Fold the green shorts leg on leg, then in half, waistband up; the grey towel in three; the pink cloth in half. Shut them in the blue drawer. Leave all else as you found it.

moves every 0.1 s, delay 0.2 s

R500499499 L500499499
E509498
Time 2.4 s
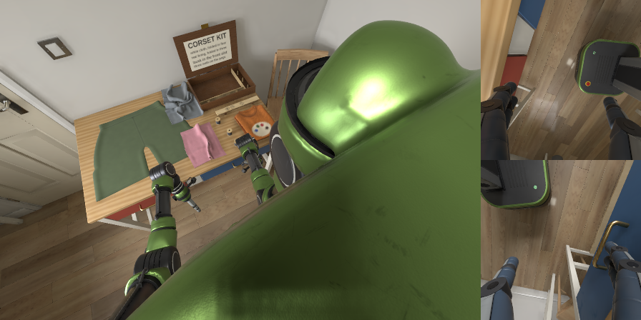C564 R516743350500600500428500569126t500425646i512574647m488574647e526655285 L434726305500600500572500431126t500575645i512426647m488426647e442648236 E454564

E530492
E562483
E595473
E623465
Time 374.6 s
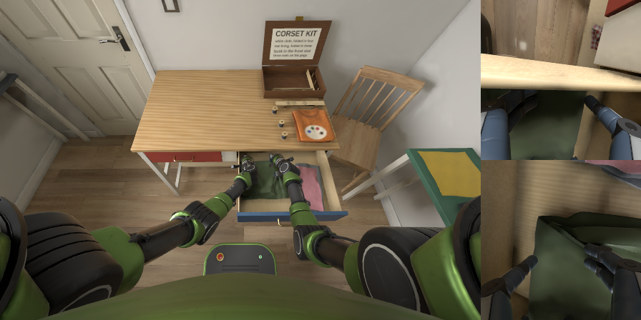C560 R546739374497596527535527410070t500456645i512543647m488543647e553654264 L506739371498596528493472596071t500545645i512457646m488457646e466647277 E500560

L500498499501501500500
R499498500501499500500
hold
L500499500501500500500
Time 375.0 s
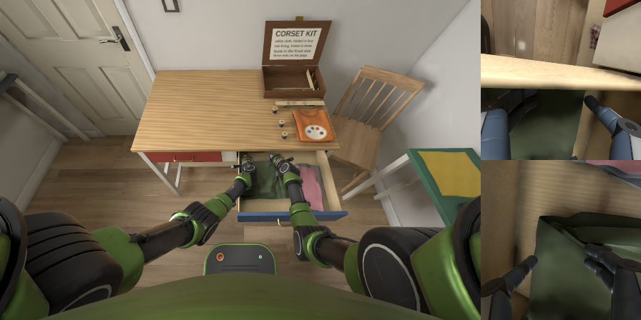C560 R546739374497596528535527410070t500456646i512543647m488543647e553654263 L506739371498596529493471596071t500545645i512457646m488457646e466647277 E500560

R500499499
hold
L499499499
L499499499
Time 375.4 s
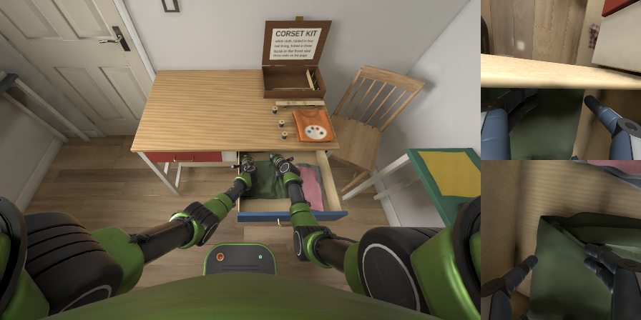C560 R546739374497596529536528411070t500456646i512543647m488543647e553655263 L506739372498595530494470595071t500545645i512457646m488457646e466647277 E500560

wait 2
R499495498 L500494498
R499489496500501499500 L500489496499500500500
R500482493 L500482493498500500500
R500476491499501499500 L500477491498500500500
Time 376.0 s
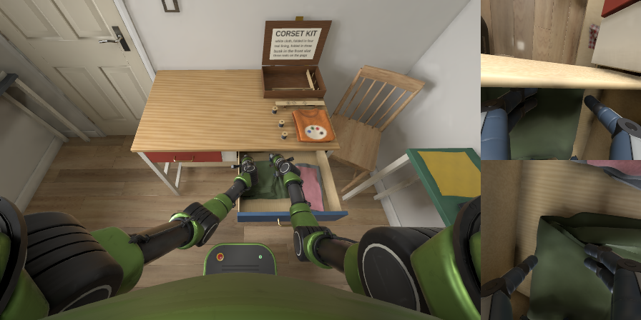C560 R546738374497596529536528411070t500456646i512543647m488543647e553655263 L506738371498595530493470595071t500545645i512457646m488457646e465648276 E500560

R501473490498501499500 L500474489497500500500
R500472489 L501472489
R500473488497501500500 L501473489497501500500
R500473487497500500500 L500473488497501500500
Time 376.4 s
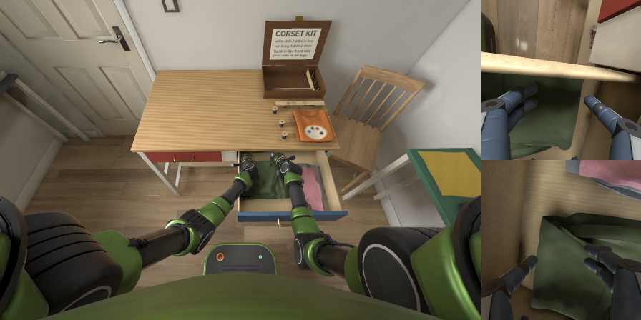C560 R546731371499596528535526410070t500456646i512543647m488543647e553656258 L507731369498596527493473596071t500545645i512457646m488457646e462650272 E500560

R501474486496500500500 L500474487496501500500
R501474485496500499500 L500474486
R501474485 L501474486497500499500
R501474485497500500500 L501474485497500500500
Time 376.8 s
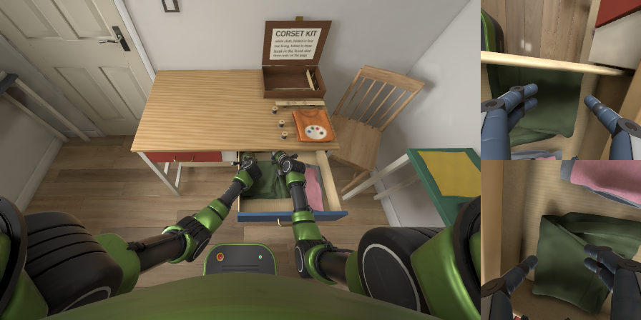C560 R547722367499597524535523409070t500456646i512543647m488543647e553656253 L507722364498597523494476597071t500545645i512457646m488457646e459652267 E500560

R501475484497500500500 L501475485497500500500
R501475484497500500500 L501475484497500500500
R500475483497499500500 L501476483
R500476483 L501476483498500500500
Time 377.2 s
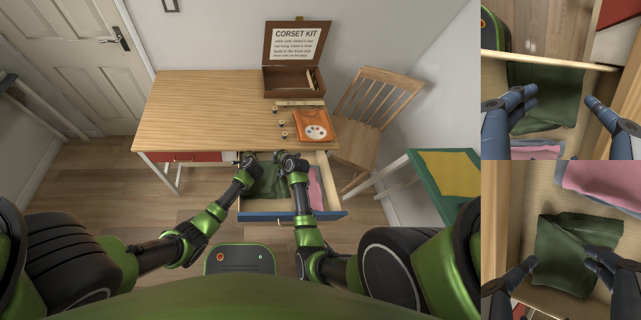C560 R547714363499598521535520408070t500456646i512543647m488543647e553656248 L507714360499598521494479598071t500545645i512457646m488457646e457653263 E500560

R501480486498499499500 L501480486498500500500
R501485489 L500484488
R500491493
L500495496
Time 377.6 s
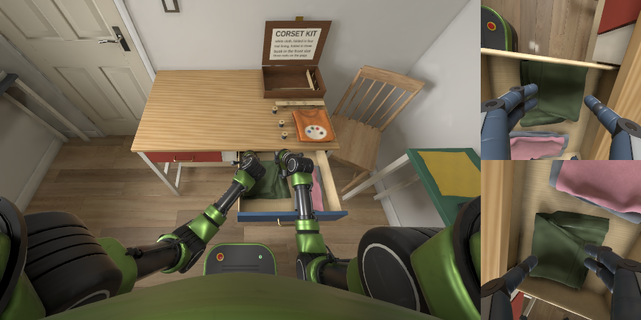C560 R547707357499598519536518408070t500456646i512543647m488543647e553657244 L508707355499598519494481598071t500545645i512457646m488457646e455654260 E500560

hold
R500499499
hold
hold
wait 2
